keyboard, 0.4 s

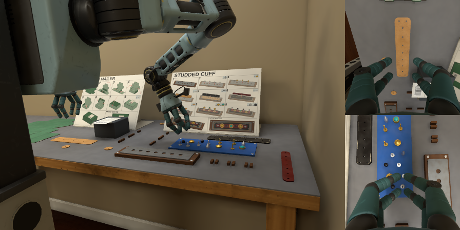R 23 221 819, 39 90 -18, -41 0 -91, 4, tips 19 -10 129, 19 10 129, -19 10 129, -19 -10 129. L -462 168 987, 1 100 0, 41 -1 91, 42, tips 19 29 131, 19 -29 131, -19 -29 131, -19 29 131. Base. Camera 293, -1 20 98, 100 6 0

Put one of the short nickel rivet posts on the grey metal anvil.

R> f5 z10 thumb 0 -15 6 index 0 20 9 middle 0 20 10 ring 0 -20 9
